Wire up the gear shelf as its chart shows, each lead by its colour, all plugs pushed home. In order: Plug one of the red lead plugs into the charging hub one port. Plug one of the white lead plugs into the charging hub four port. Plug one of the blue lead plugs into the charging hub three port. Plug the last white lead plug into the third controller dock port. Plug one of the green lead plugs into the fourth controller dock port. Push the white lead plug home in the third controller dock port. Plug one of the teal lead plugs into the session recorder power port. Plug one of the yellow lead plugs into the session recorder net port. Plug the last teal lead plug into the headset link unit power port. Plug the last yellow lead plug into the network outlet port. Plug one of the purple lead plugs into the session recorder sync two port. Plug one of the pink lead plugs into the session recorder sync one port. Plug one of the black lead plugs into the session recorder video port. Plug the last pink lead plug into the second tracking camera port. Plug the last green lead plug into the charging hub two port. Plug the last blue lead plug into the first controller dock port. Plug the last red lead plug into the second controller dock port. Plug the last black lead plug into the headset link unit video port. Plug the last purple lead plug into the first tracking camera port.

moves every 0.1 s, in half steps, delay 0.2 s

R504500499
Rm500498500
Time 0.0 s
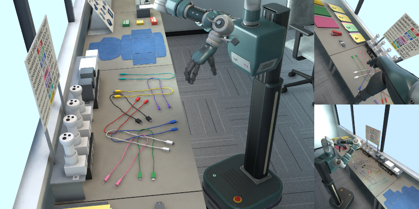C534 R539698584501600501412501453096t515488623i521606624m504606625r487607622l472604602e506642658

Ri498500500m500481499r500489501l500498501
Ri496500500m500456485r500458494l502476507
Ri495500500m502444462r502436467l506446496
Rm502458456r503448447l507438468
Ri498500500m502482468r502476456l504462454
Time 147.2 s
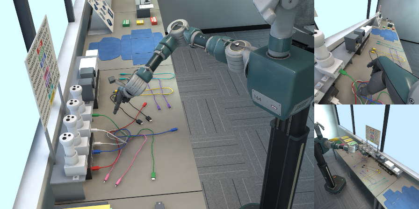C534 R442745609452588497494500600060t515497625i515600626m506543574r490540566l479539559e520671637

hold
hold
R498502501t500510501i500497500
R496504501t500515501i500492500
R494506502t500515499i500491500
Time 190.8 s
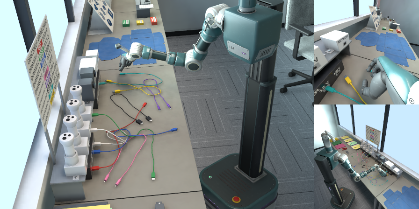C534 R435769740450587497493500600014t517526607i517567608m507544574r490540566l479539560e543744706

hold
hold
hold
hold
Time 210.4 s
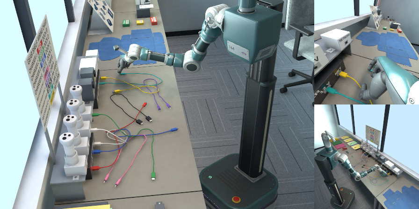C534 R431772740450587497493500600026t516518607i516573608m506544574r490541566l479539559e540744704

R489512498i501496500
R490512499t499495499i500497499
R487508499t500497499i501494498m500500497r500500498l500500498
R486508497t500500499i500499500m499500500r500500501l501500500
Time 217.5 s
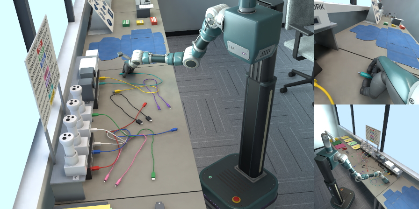C534 R436791758455589496492500600014t517526606i517567608m506544574r490540566l479539560e540741711

hold
Rt500502500i501495500
Rt500502500
Ri501495500
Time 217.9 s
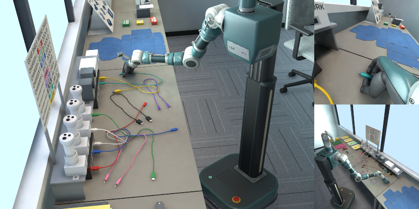C534 R436791758455589496492500600009t518530606i518563607m506544574r490540566l479539560e540741711

Rt500503500i500495500
R503500498t500504500
R503490498t500503500i499500500
R504474499t500505497i501495497m500500498r500500499l500500499
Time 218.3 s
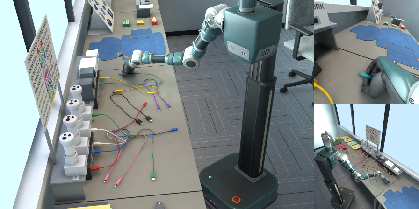C534 R436792758455589496492500600004t518532606i519558607m506544574r490540566l479539560e540741711

R503448501t501511494i502488493m500500497r500500497l501500497
R502430499t501509495i502489494m500500497
R502444499t501507497i502492496m500500497r500500497l501501497
R503472501m500500497r500500497l501501497
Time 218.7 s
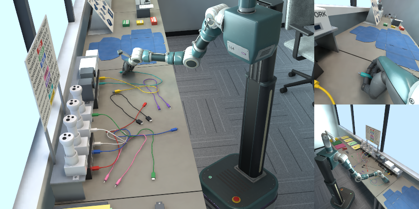C534 R436786758455589496492500600001t518534605i519557607m506544573r490540565l479539559e541741711

R503492501m500500497e499494510
Rm500500497r500500497l500500498
Rm500500497r500500497l500500498
hold
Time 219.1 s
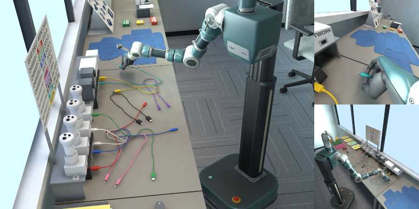C534 R436779758455589496492500600001t518534606i520556607m506544569r490540561l479540555e541740713

Rm500500497r500501498l500501498
hold
hold
R501498497m500501498r499501499l500501499
hold
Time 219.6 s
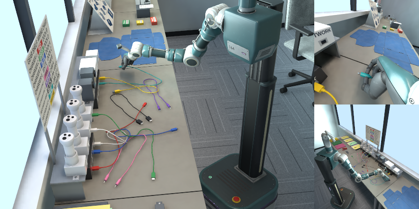C534 R436779758455589496492500600001t518534606i520556607m507544565r491541557l479541552e541740713

hold
Rr500501499
hold
R500482493
R496452479500502500500
R488438457500504500500
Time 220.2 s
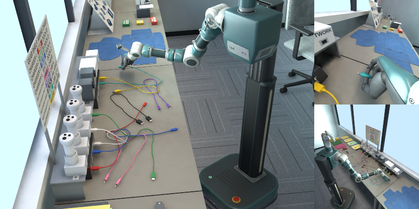C534 R436779758455589496492500600001t518534606i520556607m507545563r490542556l478542551e541740713

R479448432501506497500
R473460417501508497500t502509496i501490495r500501500
R474462414501508497500t501507497i500492496
R476462420501506497500e459494467
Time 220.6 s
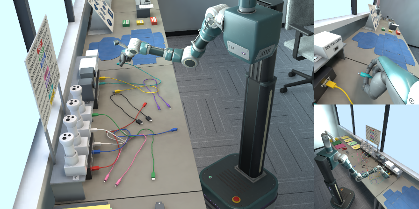C534 R433769750456590497495500600001t518534606i520556607m507545563r490542556l478542551e538740710

R473466431499506498500e458488473
R469476451
R464488471500502500500
R467496486
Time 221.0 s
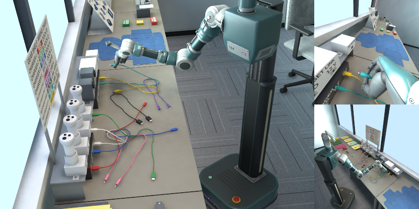C534 R427761733457590500500500600001t518534606i519556608m507545563r490543556l478542551e529740702

R479498494
R493498497
hold
hold
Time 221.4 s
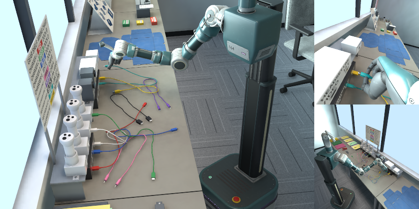C534 R420760729457590501501500600001t518534606i519556608m507545563r490543556l478542551e522737699

R480498499500498500500
R457498497500496500500
R459496496500496500500
R476496497t501509495i502491494
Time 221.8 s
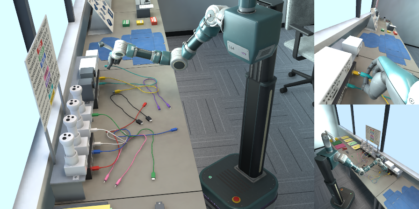C534 R418760728457590500501500600001t518534606i519556608m507545563r490543556l478542551e521736699

R492496498t501508496i502491495
Ri502492496
hold
hold
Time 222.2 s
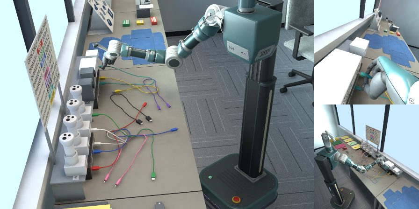C534 R412760728458591500499500600001t518534606i519556607m507545563r490543556l478542551e515732697

R502498499
R500498500
R497496499
R493496497
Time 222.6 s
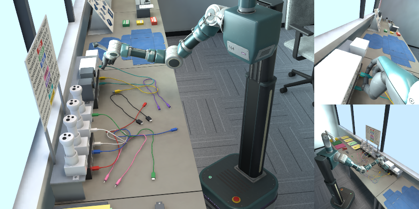C534 R412760728457591500499500600001t518534606i520556608m507545563r490543556l478542551e515732697

R493496497499506503500i501491495
R496494498499510503500t502510495i501489493
Rt502512494i501488492
R499494498500502500500t503514493i501486491
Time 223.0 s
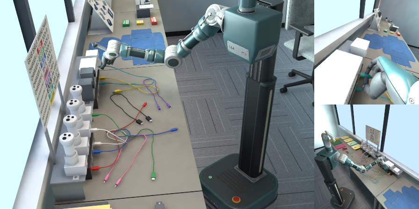C534 R411760728457590500501500600001t517535606i520556608m507545563r490543556l478542551e514731697

Rt503515492i502484490
Rt504517490i503483488
R500498500i504484489
R497498499
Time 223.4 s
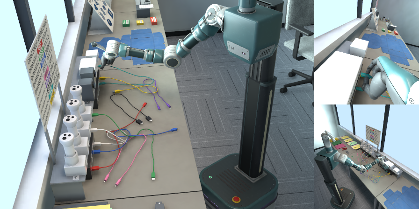C534 R410759728457590501504500600001t517535606i519556608m507545563r490543556l478542551e513730696

R492498498
R489498498
R486498497
hold
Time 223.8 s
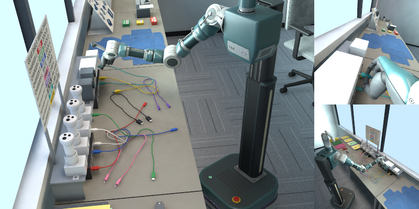C534 R410760728457590501504500600001t517535606i519556608m507545563r490543556l478542551e512730695

hold
hold
R497498499t503509496i502490495
R502498499t500501500i500499500
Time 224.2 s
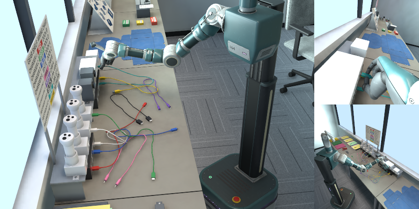C534 R409760728457590501504500600001t516535605i519556608m507545563r490543556l478542551e512729695

R503498498t500499500i500501500
R504500499t500498500i500501500
R514500500501494504500t500497500i500501499
R527498501501488509500t500497500i500502499
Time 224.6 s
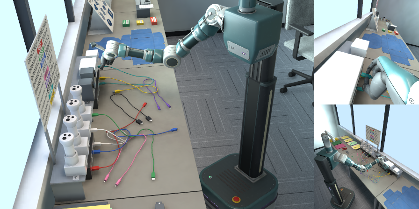C534 R409760728457590501504500600002t516535606i518558608m507545563r490543556l478542551e512730695

R531498503499486510500
R524498503499488510500t500500499
R514498503501492504500t501501500i500502500m500499505r500499502l500499501
Rm500498507r500498506l500498505
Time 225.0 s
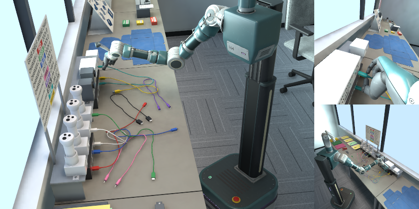C534 R413760728452588498497500600006t516531606i518560607m507545563r490543556l478542551e519735698

Rt501500501m500499509r500499504l500499504
Rt501500501r500499503l500499503
Rm500501504r500500502l500500502
hold
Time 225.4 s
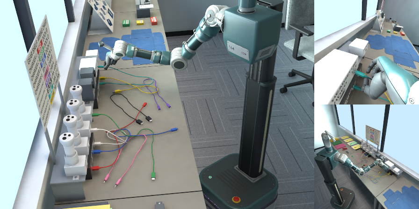C534 R414760728451587496493500600005t517532606i518562607m507543570r490541561l478540555e522736699

Rr500500502l501500502
R504498499m500500501r500500502
Rr500500502l500500502
Rr500500502l500500502
hold
Rr500499501
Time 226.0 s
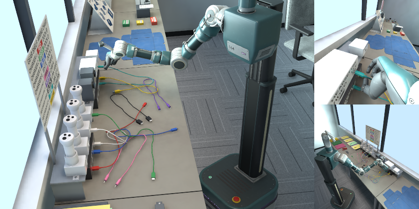C534 R415760728451587497493500600006t517532606i518562607m507544574r490541564l478540558e522736699

Rt500505500i500496501r500499501
hold
R502498499i500495500
Ri500495500
R500496500i501495500
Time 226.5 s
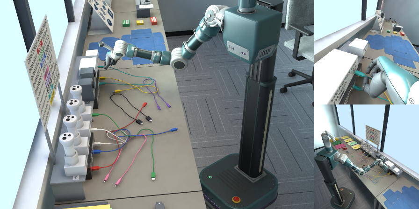C534 R415760728451587497493500600000t517536607i518559608m507544574r490540566l478540560e522736699

R503494501t500501500i501495500
R499494498499500503500t500502500i500496500
R491496497t500503500i500499500
R485496496t501504497i501494497m500500499r500500499l501500499
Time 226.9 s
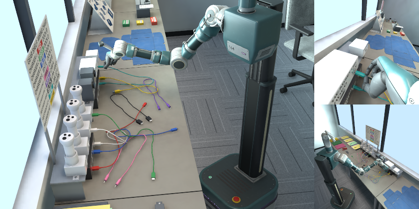C534 R414760728451587497493500600000t517537607i519554609m507544574r490540566l478540560e522736699

R477496494t502510493i502489492m500500497r500500497l501500497
R471498493499498503500t503514490i504484489
R468496492m500500497r500500497
R466496489m500500497r500500497l500500498
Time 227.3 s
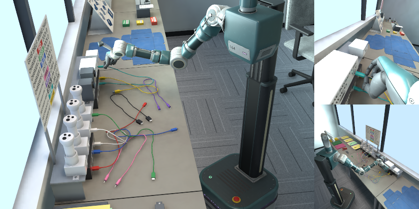C534 R414760729451587497494500600000t517537606i520554608m507544572r490540564l479540558e521735699

Rm500500497l500500498
Rm500500497r500500497l500500498
Ri503485491m500500497r500500497l500501498
hold
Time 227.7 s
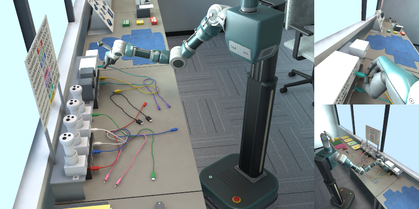C534 R413760729450587497494500600000t517537605i519554607m507544569r491540561l479540555e519734699

R481498493t501508496i501492496m500500499r500500499l500500499e496494508
R497498499t500500501i500499500m500500502r500500502l500499501
R505498504500500500500t500499500i500501500m500500502r500500502
R506498501t500498500i500502500
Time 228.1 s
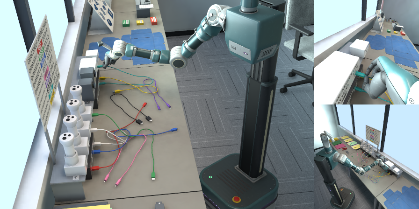C534 R413759729450586496493500600000t517537605i519554607m507544566r491540559l479540553e520735699

R511488498t500497500i500503500
R523472499t500496500i499504501
R547464502t500491502i499511501m500500502r500500502l500500502
R570466504t500492501i498511501l500500503
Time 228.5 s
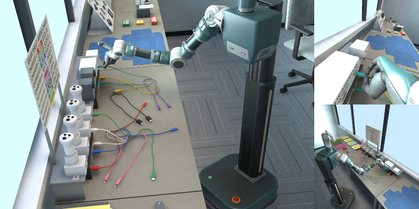C534 R413758728450586496493500600000t517534606i519556607m507544568r491540561l478539555e521736700

R580478504t500495500i499508500m499501503
R574494503m499500504r500500502e556524515
R563502504l500500502e550518514
R550502503m500500502r500500502
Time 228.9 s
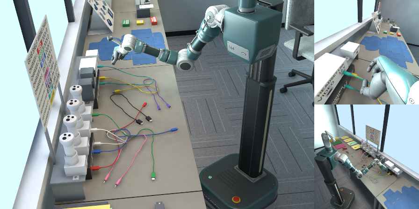C534 R428753730449586496493500600014t517527606i517567608m506544571r491540563l478539557e531740703

R534500501m500500501
R517500501r499501502l501500501
Rm500500501
hold
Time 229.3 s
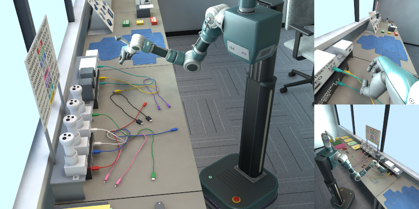C534 R437753731450586496493501600014t517527606i517567608m506544573r491540565l478539559e540744705

R502498499
hold
hold
R502498499
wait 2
R503498498
hold
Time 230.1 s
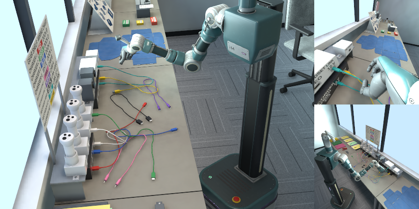C534 R437753731450586496493501600014t517527606i517567608m506544574r490540566l479539560e540744705

hold
Rt501497505i499504506
Rt501488514i498515515
Rt501474518i498529516
Rt499467512i499532509
Rt499473503
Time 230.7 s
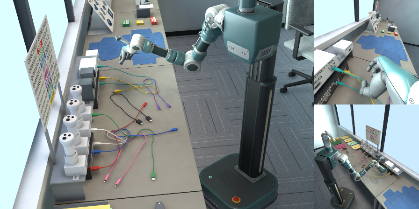C534 R437753730450586496493501600021t518523612i516573615m506544574r490540566l479539560e541744705

Rt497486499i500509499
Rt498495499
hold
R502500496500498500500t499506501i500498501
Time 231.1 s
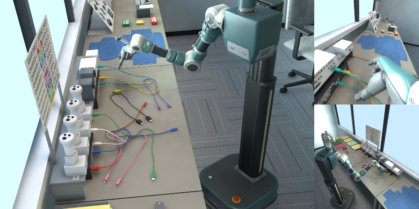C534 R437753730450586496493501600070t517489623i515605624m506544574r490540566l479539560e541744704

R504512471502492499500t500511501i500494501
R508524447501486497500t500514501i500488501
R508526447501486497500t500512500i500487500
R505518461501490497500t500512500i500488500
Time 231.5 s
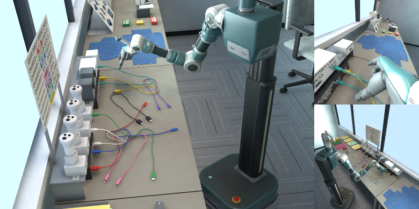C534 R437754728450587495491500600064t515494624i515602625m506544574r490540566l479539560e541744704

R503514469501490497500t500512500i500488500
R501514473501490497500t500514500i500487500e506500501
R501516473500492500500t500512500i500488500e504500502
R499518474500492500500t500509500i500488500
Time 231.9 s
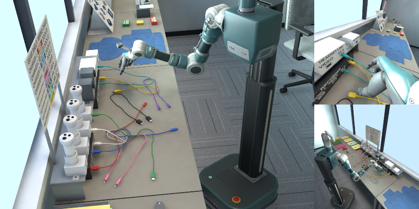C534 R438759719453588491482500598040t515509624i515585625m506544574r490540566l479539560e544746701

R499520474501490497500t500508500i500495500
R497522478501490497500t500502500i500495500
R498524482500492500500t500503500i500497500
R500528486500492500500t501505499i501492499m500500499l500500499
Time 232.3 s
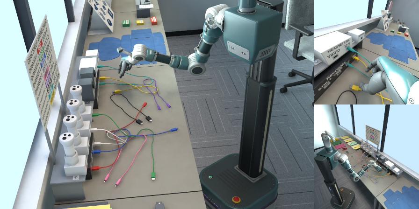C534 R438763713455589489476500597021t515522625i515572625m506544574r490540566l479539560e545747701

R499530488500492500500t500502500i500498500m500500501l500499500
R498532494499494498500t500508498i500492498m500500499r500500499l500500499
R499530496502496499500t499499500i499502500m500500501r501500500l500500501
R501526497t500498500
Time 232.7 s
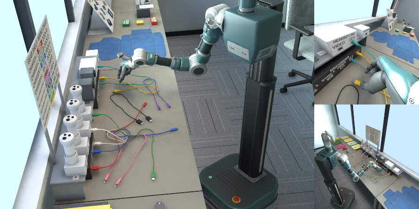C534 R437770710456589486470500595013t516527624i516566625m506544574r490540566l479539559e547747700

R502528499500498500500r500500501
R502528499
R502520499
R503510498l500500499
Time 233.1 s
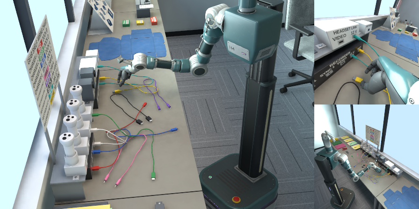C534 R436776709457589485468500595015t515526624i515568625m506544575r491540566l478539560e548748700

hold
hold
hold
R494510502500502500500
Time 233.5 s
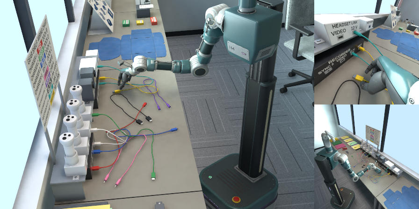C534 R436780709457589485467500595015t515525624i515568625m506544575r490540566l478539560e548748699

R488522503e487496502
R488528501
R492526498
R496516498
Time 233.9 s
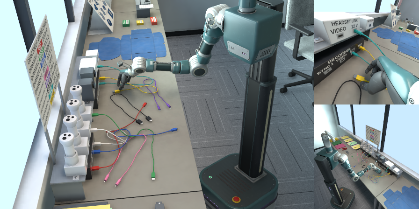C534 R435782709457589485468500595016t515525624i515568625m506544575r490540566l478539559e547748699

R498506501
R501500504
R501498504
R502500503
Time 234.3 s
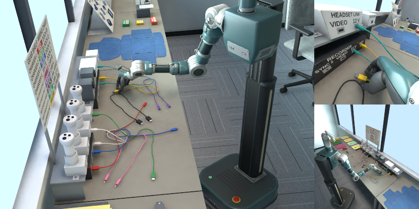C534 R433786709457589485468500595016t515525624i515568625m506544575r490540566l478539559e546748698

R501502502
R503506501
R502506499
hold
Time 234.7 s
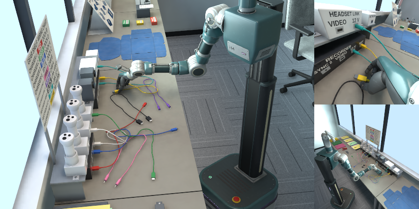C534 R433787710457589485468500595016t515525624i515568625m506544575r490540566l478539559e546748698

Rt499501500i500499500
Rt500508499i501492499m500500498r500500498l501500499
Rt501515496i502486496m500500497r500500497l501500497
Rt501518495i502484495m500500497
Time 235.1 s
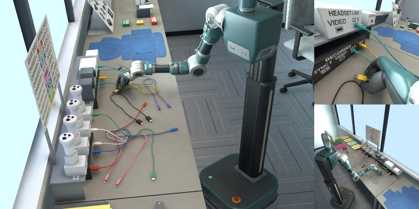C534 R433787710457589485468500595015t516526624i515568625m506544575r490540566l478539559e545748698

R504500495t500515496i502488496m500500497r500500497l501500497
R507498488t500512497m500500497r500500497
Rt499509498i501491498m500500497l501500498
Rt499502499i500495499m500500497r500500497l500500498
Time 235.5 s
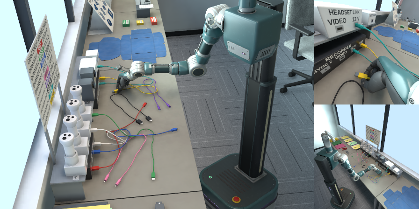C534 R433787710457589485468500595003t517534622i516560623m506544571r490540563l479539556e546748698

Rt499501500i500497500m500500497l500500498
Rm500500497r500501497l500500498
Rt500504500i501495499m500500497l500501498
R502498499t500507499i501493498m500500497r500501498
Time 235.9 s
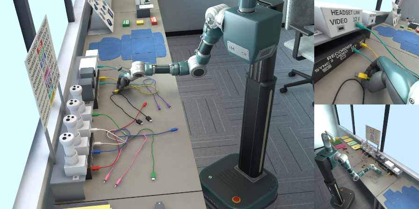C534 R433787709457589485468500595004t516533623i516560624m506544567r490540560l479539554e546748698

R502488499t500508498i501491497
R502474499t500510497i501489497m500501498r499501498l500501499
R503448501t500504499i501495499
R503432501r500501499l500501499e491492516
